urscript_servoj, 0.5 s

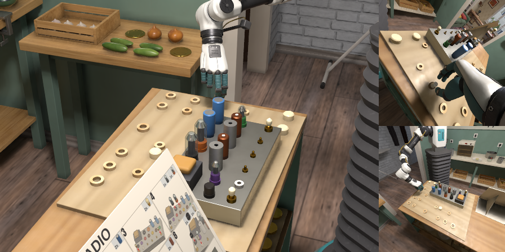R joints -2 54 88 88 -71 -69, 372 -439 71, 0 0 -100, 50 87 0, 22, tips 15 28 124, 24 65 126, 6 65 125, -10 40 66, -22 39 59. Torso joints 458. Base. Camera 1287 719 882, -48 -69 -53, -82 57 0
servoj([-0.0281, 0.9441, 1.5359, 1.5388, -1.2401, -1.1988])
rq_move(196)
set_thumb([0.015, 0.028, 0.124])
set_index([0.024, 0.065, 0.126])
set_middle([0.006, 0.065, 0.125])
set_ring([-0.010, 0.040, 0.066])
set_little([-0.022, 0.039, 0.059])
set_torso([0.458])
set_base([0.000, 0.000, 0.0000])

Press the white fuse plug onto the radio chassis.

servoj([0.0074, 0.8651, 1.4547, 1.4786, -1.2587, -1.2621])
rq_move(221)
set_thumb([0.015, 0.033, 0.124])
set_index([0.024, 0.059, 0.126])
set_middle([0.006, 0.060, 0.125])
set_ring([-0.010, 0.041, 0.066])
set_little([-0.022, 0.039, 0.060])
set_base([0.000, 0.000, 0.0001])
